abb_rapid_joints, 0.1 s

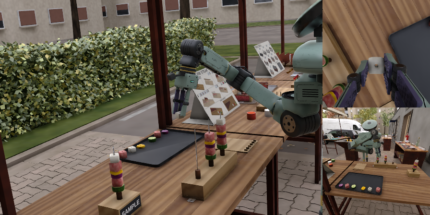R joints 34 107 -55 104 -69 102 19, 632 202 1051, 15 25 -96, 88 -48 1, 27. Torso joints 561. Base. Camera -79 1475 1437, 52 -82 -24, -86 -51 -9
MoveAbsJ [33.9,107.4,-55.2,103.6,-68.6,101.5,18.7], vmax, fine, tool0;
g_MoveTo 26.7;
Set_torso [561.0];
Set_base [0.0,0.0,0.0];

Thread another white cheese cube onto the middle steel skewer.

MoveAbsJ [29.7,109.0,-51.0,103.5,-63.4,104.1,16.3], vmax, fine, tool0;
g_MoveTo 0.4;
Set_base [-0.1,0.1,0.0];
